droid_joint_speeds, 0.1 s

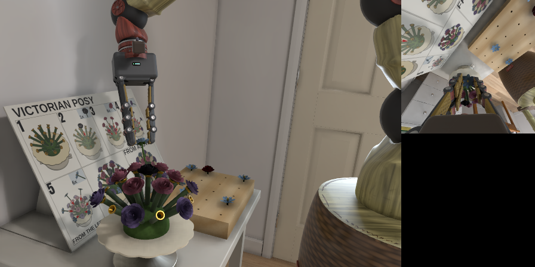R joints 9 21 16 88 19 73 43, 573 -4 207, -23 35 -91, -87 -49 3, 29. Torso joints 132. Base. Camera 368 641 390, 11 -96 -25, -99 -14 7

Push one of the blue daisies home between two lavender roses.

[0.00, 0.10, 0.02, -0.06, 0.16, 0.02, -0.21, 0.81, 0.000, 0.000, 0.000, 0.00]
